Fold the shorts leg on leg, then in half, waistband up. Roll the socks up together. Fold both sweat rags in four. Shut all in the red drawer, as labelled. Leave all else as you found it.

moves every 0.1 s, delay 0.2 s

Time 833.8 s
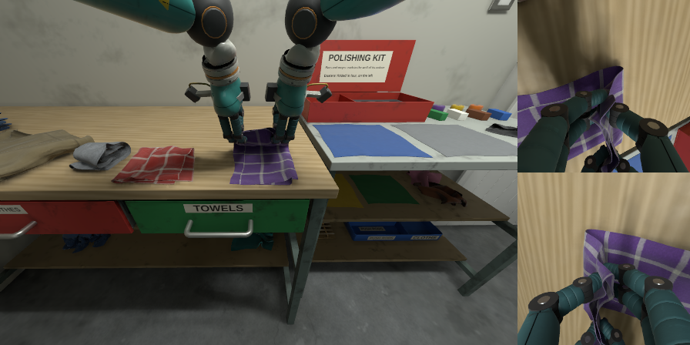C533 R514543356489591541513542410000t500492643i512505644m488505645e574461288 L491543355511590542513457589000t500504647i512496647m488494648e427470288 E500533

R500507487 L500507488502500500500
R500506487502500500500 L500506487502500500500
R500506487502500500500 L500506487503500500500
R500506486502500500500 L500506487
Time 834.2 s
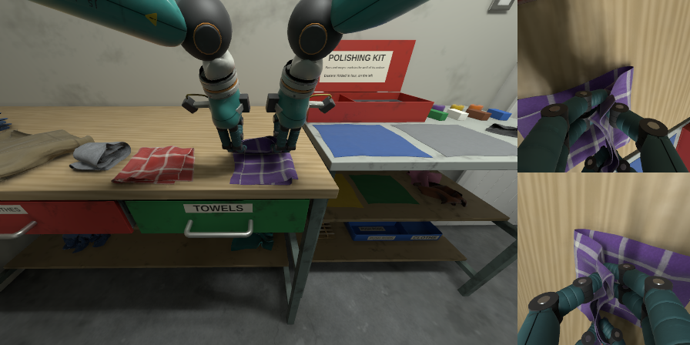C533 R514545351489589544513545412000t500492643i512505644m488505645e576460288 L491546350511589544513455588000t500504647i512496647m488494648e424470287 E500533

R500506486502500500500 L500505487502500500500
R500505487502500500500 L500505487502500500500
R500504489502500500500 L500504489502500500500
R500503492 L500502493
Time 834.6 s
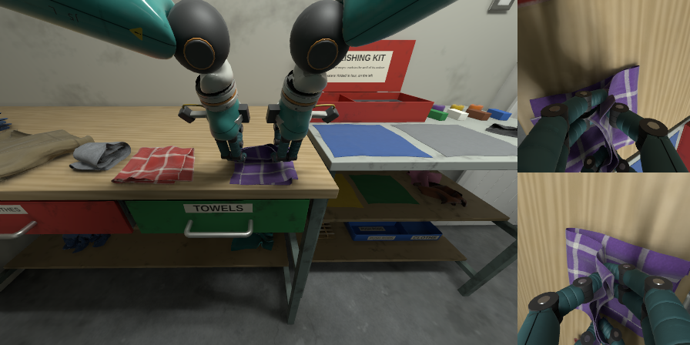C533 R514547346489587547513548413000t500492643i512505644m488505645e578460287 L491548344511587547513451586000t500504647i512496647m488494648e421471287 E500533

L500501496
hold
hold
hold
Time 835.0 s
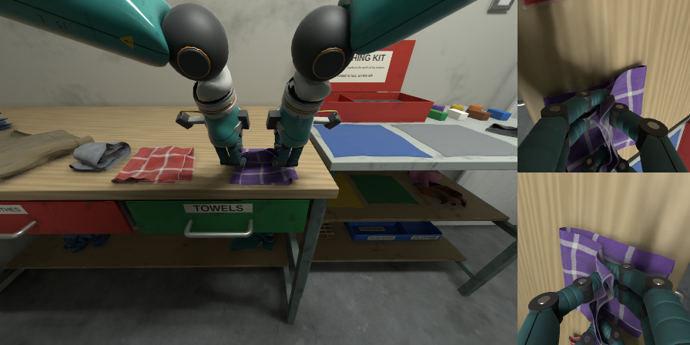C533 R514548343489587549513550414000t500492643i512505644m488505645e579460287 L491549341511587549513450586000t500504647i512496647m488494648e420472286 E500533

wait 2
R501500498 L501501499
R501500496 L501501497
R502500494 L501501494
R502500494 L501502493
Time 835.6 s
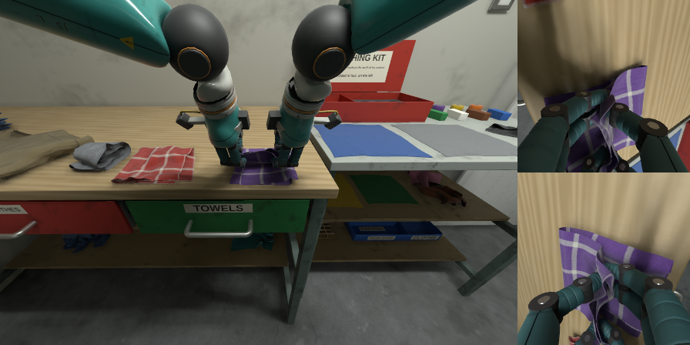C533 R514548342489587548513550414000t500492643i512505644m488505645e579460287 L491549341511587548513450586000t500504647i512496647m488494648e420472286 E500533

R502500493499500500500 L501502493499500501500
R502500492 L502502493
R502500492499500500500 L502502493499500500500
R502501493498499499500e500495499 L502502493
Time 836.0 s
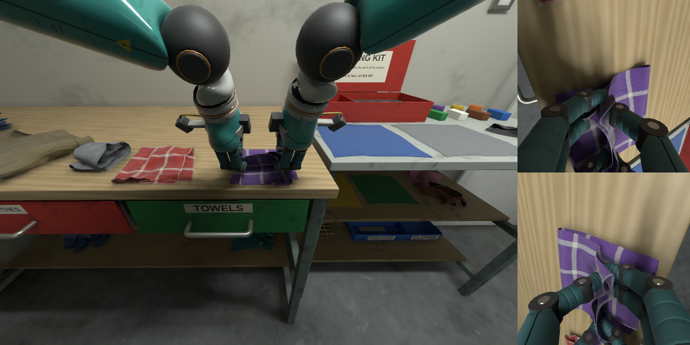C533 R515548339489587548513549414000t500492643i512505644m488505645e581460287 L492550338511587548513451586000t500504647i512496647m488494648e420473286 E500533

R501500495 L501501494499500500500
R500499496 L501501496
hold
hold
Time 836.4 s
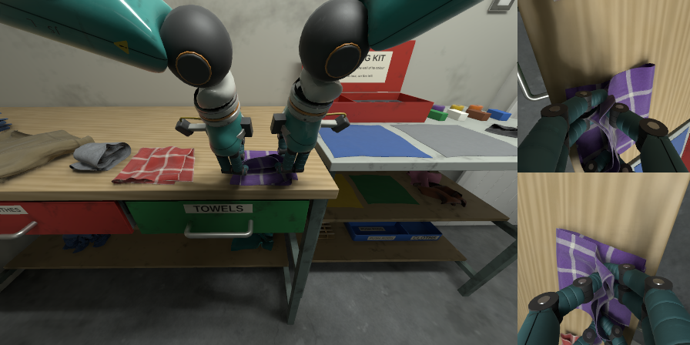C533 R513549335489588546515547413000t500492643i512505644m488505645e578459285 L489552334511588547513452587000t500504647i512496647m488494648e417474284 E500533

hold
hold
R501498499496501501500t500514493i500489495 L499500498496500500500t500477486
R501497499492501501500t500506497i500497498m500496498 L499501497491500500500t500488491i500508494m500510494
R501497499488500501500t500491501i500512501m500512501 L499501498488500500500t500508497i500490498m500492498e504493502
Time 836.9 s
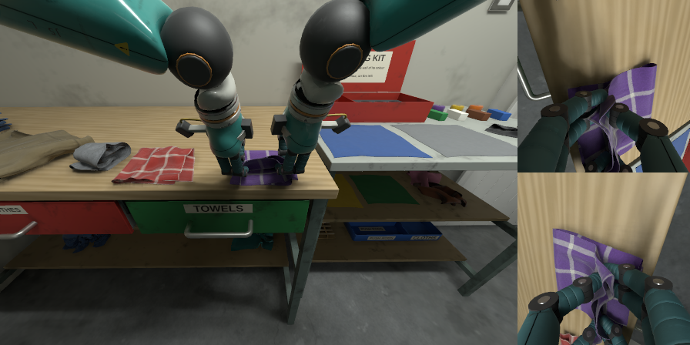C533 R513549335489588546515547413000t500492643i512505644m488505645e578459285 L489552334511588547513452587000t500504647i512496647m488494648e417474284 E500533

R501498499486500500500t500480503i500522502m500522502 L499501498486500500500t500523499i500478499m500479499
R500499499488500500500t500477503i500523502m500523501 L499500498487500500500t500525500i500475501m500476500
R499499498490500500500t500485502i500515502m500515501 L500499497490500499500
R500500497492500500500 L500500496492500499500t500508500i500492500m500492500
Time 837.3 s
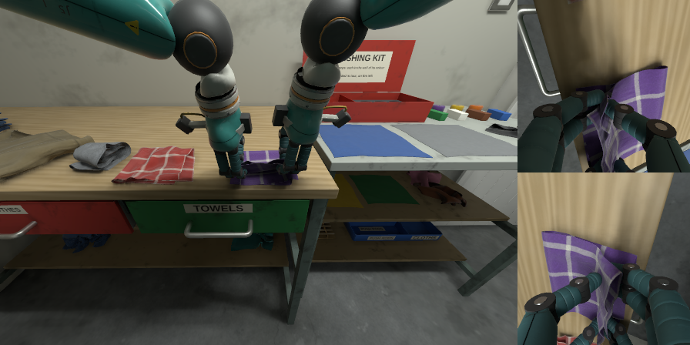C533 R517548335489594531513533406011t500485644i512514645m488513646e581457286 L492552334511594531513467594005t500511644i512489645m488489646e421471287 E500533

R500500497494500500500t500499500i500502500 L500500497494500500500t500502500i500498500
R501500497495500500500 L500500497495500500500
R501500496496500500500 L500500497496500500500t500499500
R501500497497500500500 L499500497497500500500
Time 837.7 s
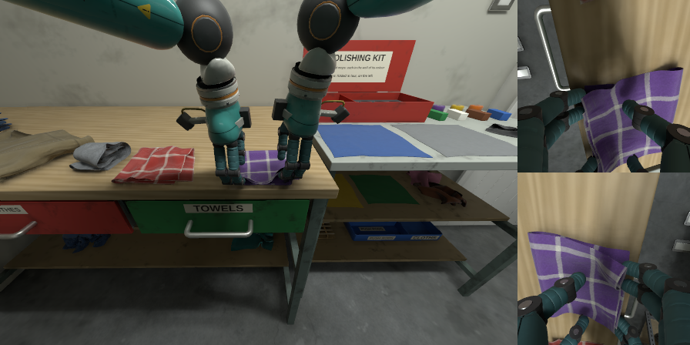C533 R516548334488597519513521403040t500471646i512528647m488528647e580459287 L492552332511597519513479597041t500530645i512472646m488472646e423471287 E500533

R501500497497500500500 L499500497497500500500
R500500497 L499500498
R500500497498500500500 L500500497498500500500
hold
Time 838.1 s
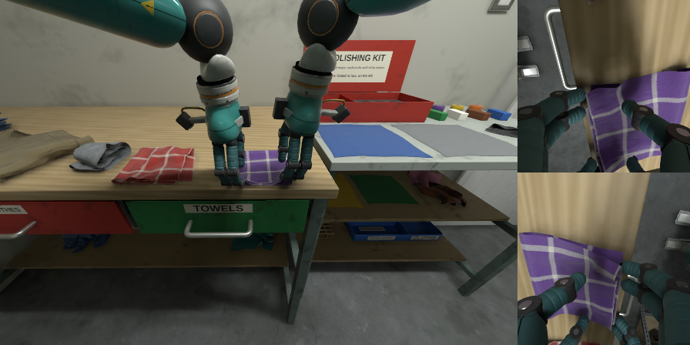C533 R517548332488598514513515402040t500471645i512528646m488528647e580460287 L492551331511598514513485598040t500529645i512472646m488472646e423472287 E500533

R501500499 L499500499499500500500
hold
L500500500
hold
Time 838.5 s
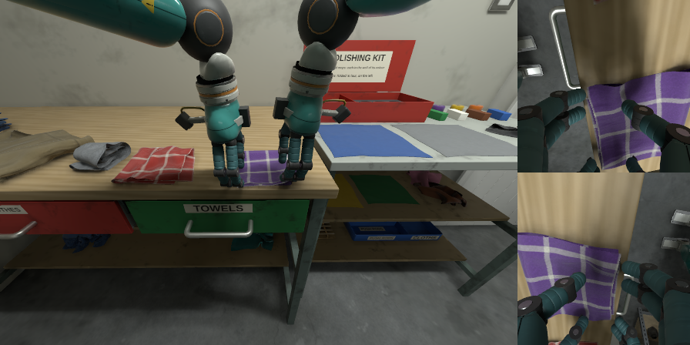C533 R517548331488599512513514402040t500471645i512528646m488528647e580460287 L492551330511599512513487598040t500529645i512472646m488472646e423472287 E500533

hold
R500493499 L499492499
R500486498e501488499 L499484498
R501482498 L499480498
R501483498 L499481497
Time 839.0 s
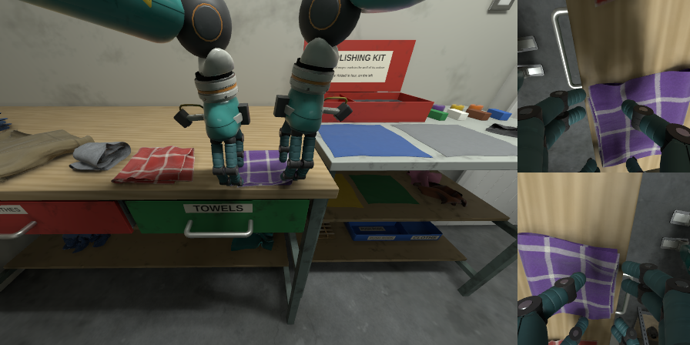C533 R517545331488599512513514402040t500471645i512528646m488528647e581459286 L491549330511599512513487598040t500529645i512472646m488472646e423471287 E500533

R501483498 L499481498
R501484498 L500482498
R501490499 L500489498
hold
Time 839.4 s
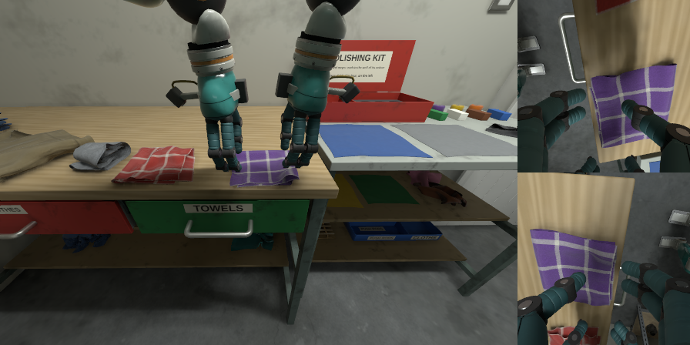C533 R517538330488599512513514402040t500471645i512528646m488528647e582454285 L491541329511599512513486598040t500529645i512472646m488472646e421466287 E500533

hold
hold
hold
B500502500
B499505500
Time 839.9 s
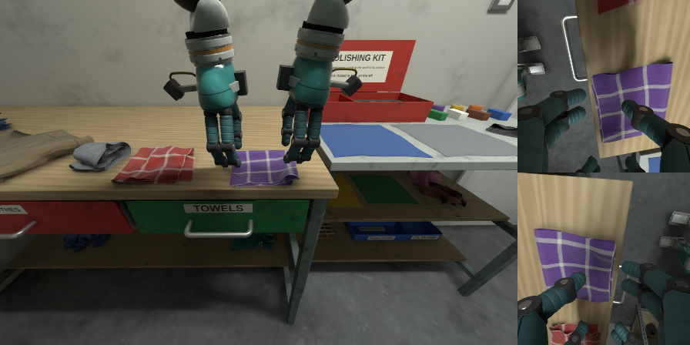C533 R517536330488599512513514402040t500471645i512528646m488528647e583452285 L491539328511599512513487598040t500529645i512472646m488472646e420465286 E500533

B498508500
B497511500
B496514500
B496517500
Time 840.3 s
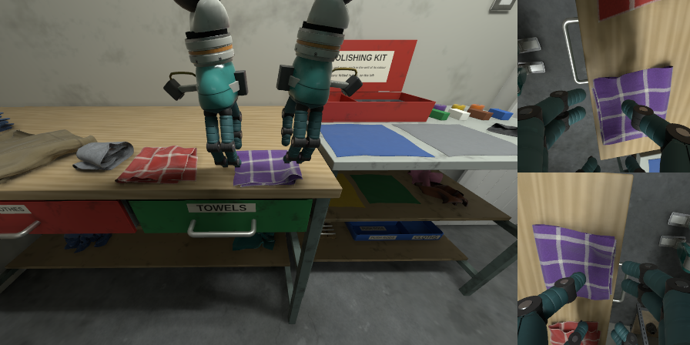C533 R514538329488599512514514402040t500471645i512528646m488528647e579454285 L487540327511599512512487598040t500529645i512472646m488472646e417466285 E500533

B495520500
B494523500
B494525500
B493528501
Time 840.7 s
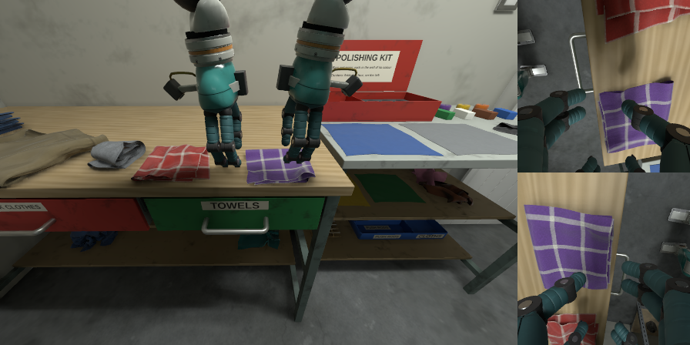C532 R513537331488599512513514402040t500471645i512528646m488528647e578453287 L486539330511599512513487598040t500529645i512472646m488472646e415465288 E500533

B492530501
B492532500
B492533500
B491535500
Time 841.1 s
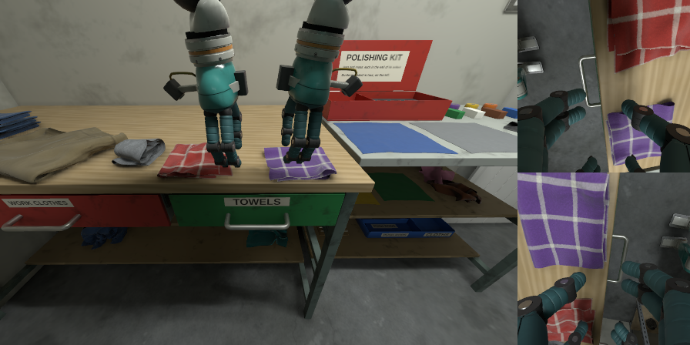C533 R513536329488599512514514402040t500471645i512528646m488528647e580451284 L486538327511599512513487598040t500529645i512472646m488472646e417464285 E500533

R500500500 B491537500
B491538500
L499500500 B490538500
B490538501
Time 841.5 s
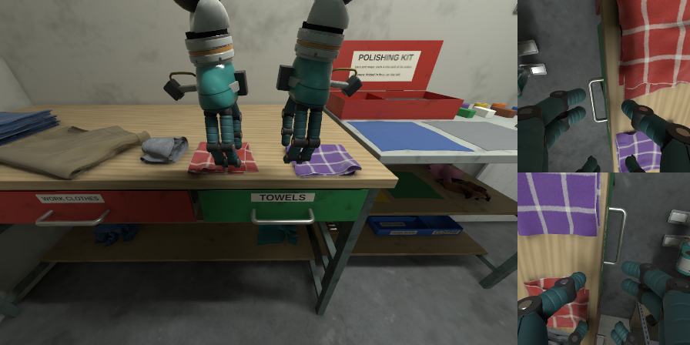C533 R514537329488599512514514402040t500471645i512528646m488528647e582453285 L488540327511599512513487598040t500529645i512472646m488472646e419465285 E500533

B490539501
B490539500
B490539500
B491538500
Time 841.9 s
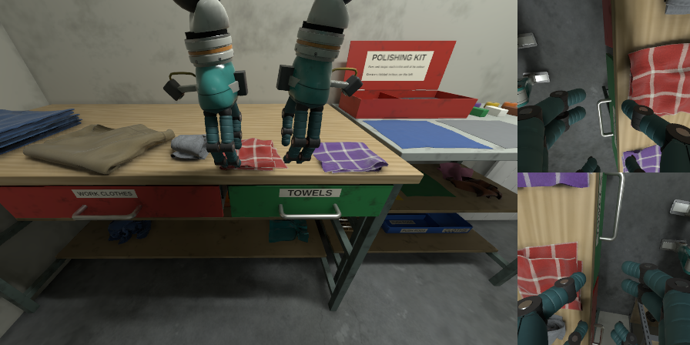C533 R512537329488599512514514402040t500471645i512528646m488528647e577453284 L485540327511599512513487598040t500529645i512472646m488472646e414465285 E500533

B491538500
B491537500
B491535500
B492533501
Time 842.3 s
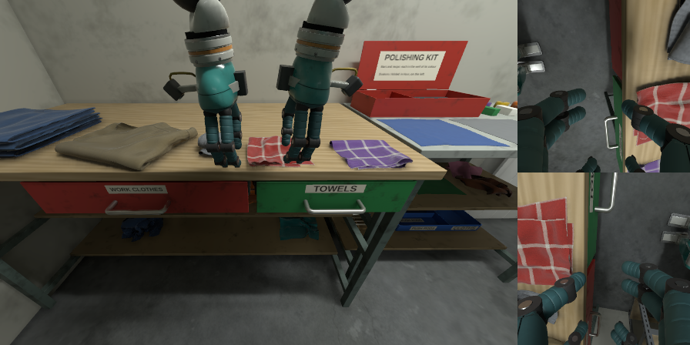C533 R512537329488599512512514402040t500471645i512528646m488528647e577453283 L486539327511599512514487598040t500529645i512472646m488472646e414465286 E500533

B492531501
B493529500
B493527500
B494525500
